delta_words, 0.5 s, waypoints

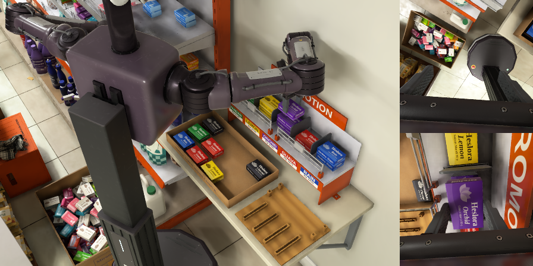R 288 1173 1264, 0 100 0, 82 0 57, 55. L -386 1182 1375, 0 100 0, 86 0 -52, 110. Base. Camera 2240, -4 72 70, 100 5 0

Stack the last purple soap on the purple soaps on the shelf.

R down 20 near 2 close 3 L right 0
